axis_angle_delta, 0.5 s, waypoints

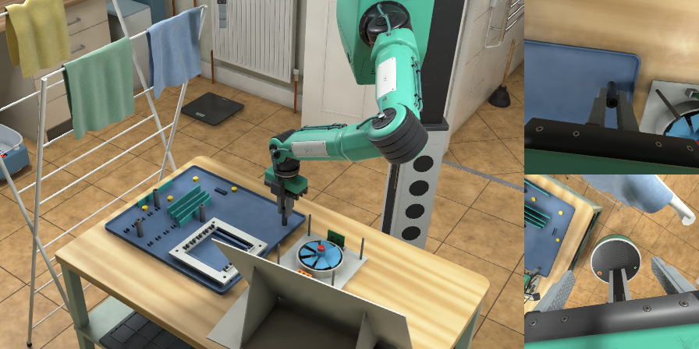R 500 -39 1297, 0 0 -100, 0 -100 0, 110. L 348 391 912, 0 0 -100, -72 69 0, 15. Base. Camera 503 1781 2018, -5 -82 -58, -100 6 1

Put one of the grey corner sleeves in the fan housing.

right position: 0.0 0.0 0.0; rotation: 0.71 -0.70 0.08 0.1
left position: -0.9 0.9 8.1; rotation: -0.01 -0.07 -1.00 6.4; gripper: 0.8
base: 0.0 0.0 0.0
